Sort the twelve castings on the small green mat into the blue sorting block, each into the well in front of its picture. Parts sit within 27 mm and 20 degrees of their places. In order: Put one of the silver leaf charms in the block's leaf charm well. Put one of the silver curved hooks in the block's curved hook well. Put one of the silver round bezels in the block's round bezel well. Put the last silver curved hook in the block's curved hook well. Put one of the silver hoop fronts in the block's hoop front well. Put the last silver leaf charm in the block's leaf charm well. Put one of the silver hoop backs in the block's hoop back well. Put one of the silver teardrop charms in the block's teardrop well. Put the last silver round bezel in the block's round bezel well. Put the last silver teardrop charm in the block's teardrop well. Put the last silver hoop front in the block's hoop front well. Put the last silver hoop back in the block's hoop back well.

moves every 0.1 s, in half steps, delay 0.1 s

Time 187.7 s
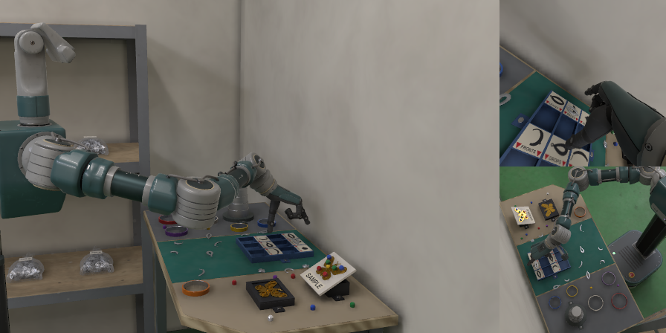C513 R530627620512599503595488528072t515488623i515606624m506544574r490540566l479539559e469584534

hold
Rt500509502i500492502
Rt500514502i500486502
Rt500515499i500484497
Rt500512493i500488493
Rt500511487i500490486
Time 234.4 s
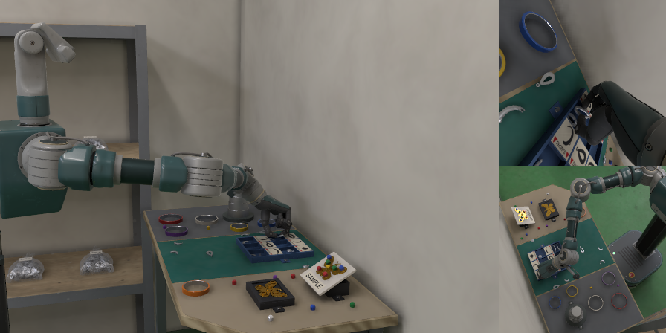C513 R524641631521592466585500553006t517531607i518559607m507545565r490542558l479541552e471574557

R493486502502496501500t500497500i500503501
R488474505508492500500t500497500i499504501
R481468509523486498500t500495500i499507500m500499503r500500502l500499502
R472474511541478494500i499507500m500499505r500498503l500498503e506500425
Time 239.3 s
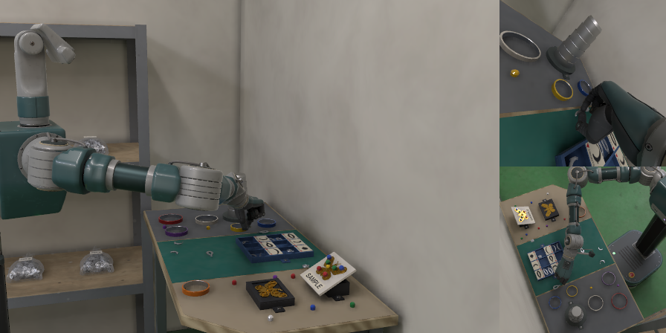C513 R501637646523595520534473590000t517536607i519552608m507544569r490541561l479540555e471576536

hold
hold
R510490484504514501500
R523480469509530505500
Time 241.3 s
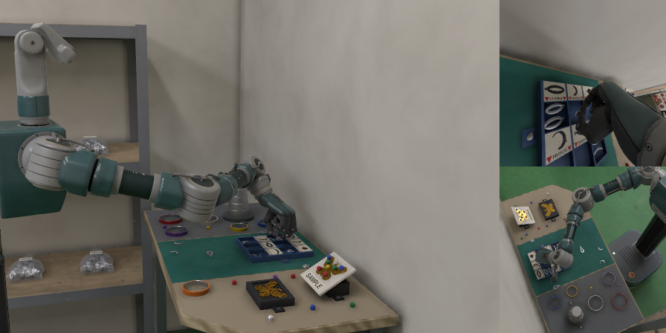C513 R524638618491597477592499462000t517536607i519552608m507544569r490541561l479540555e467589561

R502522494486516507500
R499516496
R497508497
hold
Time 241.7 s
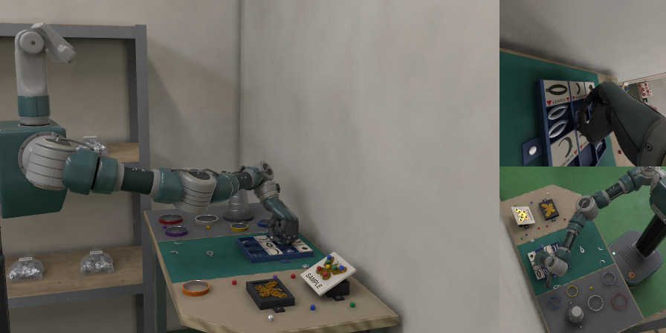C513 R524642617484594470588500453000t517536607i519552608m507544569r490541561l479540555e464588573

R498500501
hold
hold
hold
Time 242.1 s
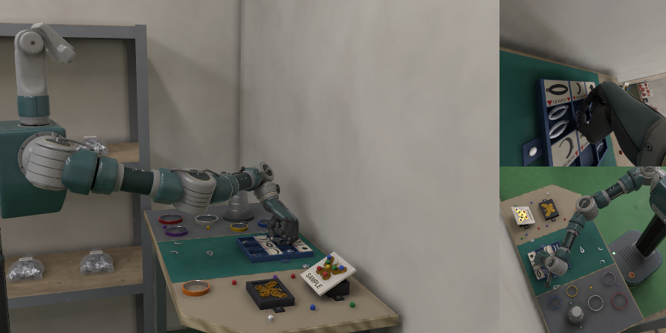C513 R524642617484594470588500453000t517536607i519552608m507544569r490541561l479540555e464588573

hold
R496498499
R496496499
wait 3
R496498499498502499500t500501499i500499499
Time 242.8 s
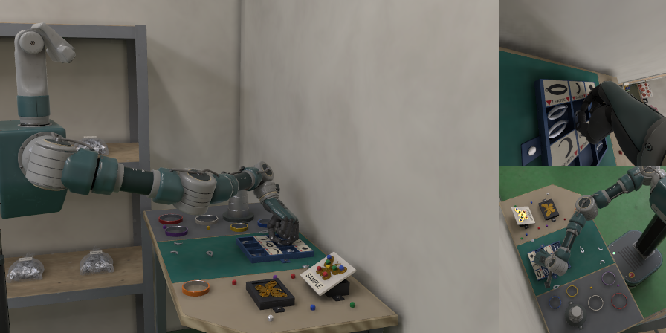C513 R524642617484594470588500453000t517536607i519552608m507544569r490541561l479540555e464588573

R496498499498504499500t499500500i500499500
Rt500499500i500501500
R496496501t500498500i500502500
R495486503501500498500t501497500i500503500
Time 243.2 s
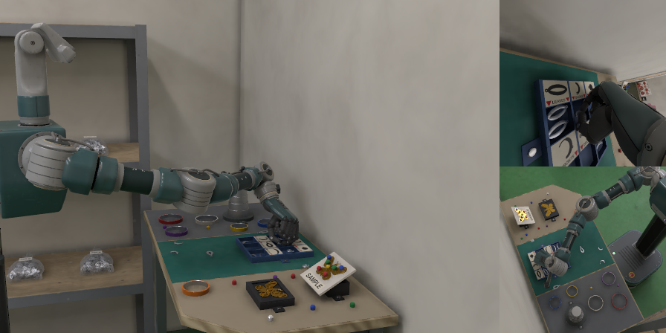C513 R524642617484594469587499451000t517536607i519553608m507544569r490541561l479540555e464588574

R494474507506502493500t500494501i499508500m500500502r500500502l500500501e506486491
R493470512518502480500t500490501i498513500l500499502
R489474518530504467500t499490500i498514500m500499503r500499503l500499503
R487482519538504460500m500500504r500500502
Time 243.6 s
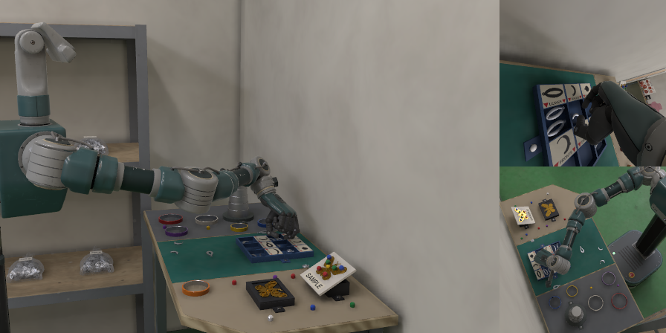C513 R524637619493597477587495450011t517527608i518564608m507543570r490541563l478540557e465586570

R488486522542504459500t500498499r500500502l500500502
R487490525544504460500r500500502
R485492531543506462500
R478492550539512471500e492524500
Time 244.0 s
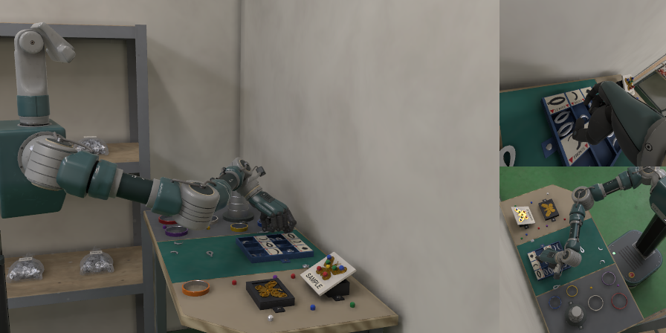C513 R523635625520598506582486445018t517524607i517570608m507543574r490540566l478539559e467592557

R472492573533520484500e488512546
R466496596525526500500l501500500
R464502602513528512500
R468508587498524524500
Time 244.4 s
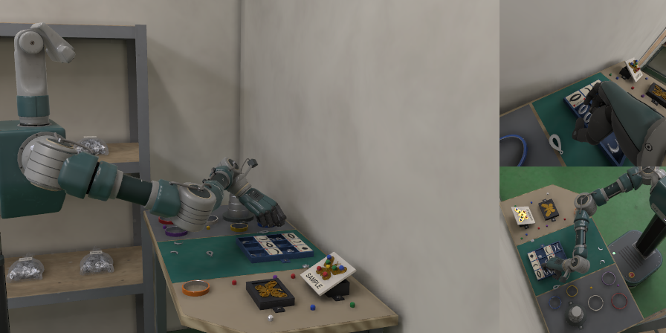C513 R518634641530593522572493431018t517524607i517570608m507543574r490540566l479539559e464596565

R477512564485518531500
R483520541482512528500e454454610
R487528525487508519500e457460584
R493524511494506509500e470476550
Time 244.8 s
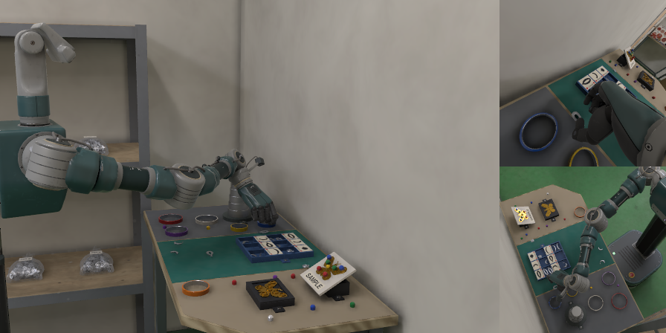C513 R513638653514598511564499423018t517524607i517570608m507543574r490540566l479539559e455589590

R495516503e485488525
R497508497
R499502498
hold
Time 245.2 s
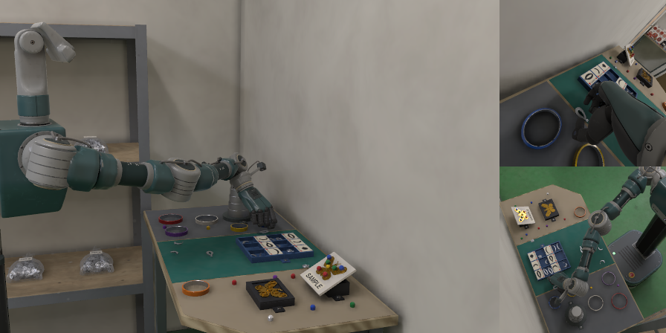C513 R513641654512599509562500422018t517524607i517570608m507543574r490540566l479539559e452586596

hold
R499508496
R502518492
R502524492e496504507
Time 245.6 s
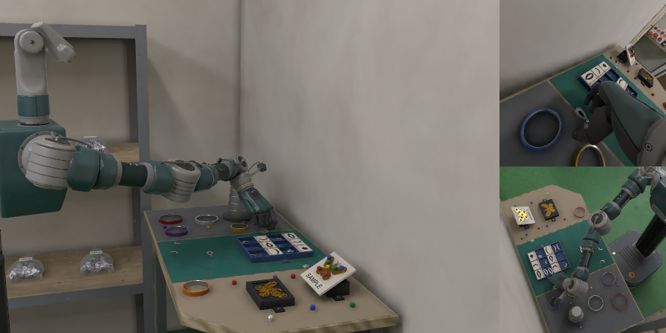C513 R513642654513599510562500422018t517524607i517570608m507543574r490540566l479539559e452587595

R499520496e495500511
R496510499e495498509
Re498498508
hold
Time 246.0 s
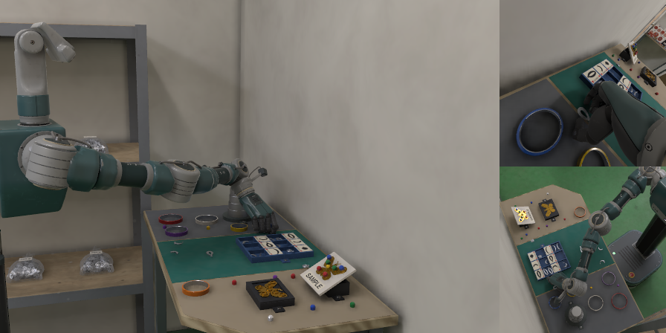C513 R514645653513599509562500422018t517524606i517570608m507543574r490540566l479539559e451587596

hold
Rt500503500i500497500
Rt500505500i500495500
Ri501495500
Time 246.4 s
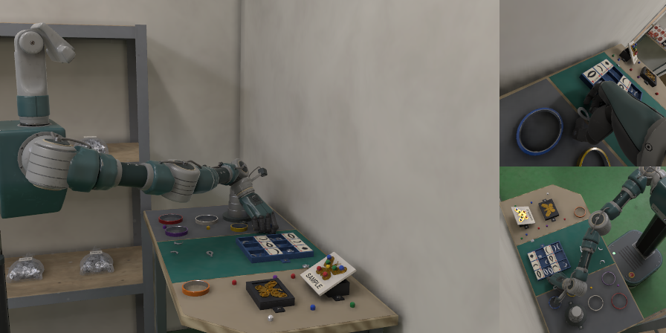C513 R514645653513599509562500422016t517525606i517569608m507543574r490540566l479539559e451587596

Ri501495500
Ri501495500
Rt500502500i500495500
Rt500503500i500495500
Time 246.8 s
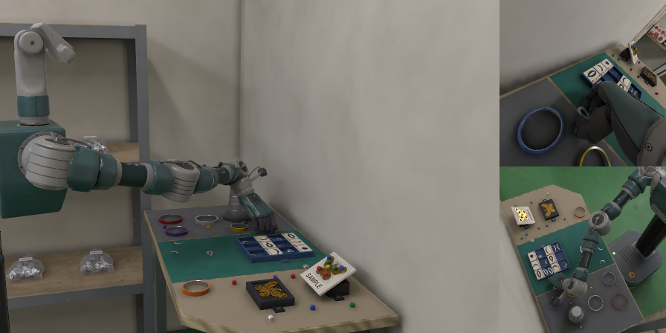C513 R513645653512599510562500422010t517528606i518562608m507543574r490540566l479539559e451587596

Rt500504500i500495500
Rt500504500i501495500
Rt500500499i500499499
Rt500502498i500497498m499500499r500500499l500500499
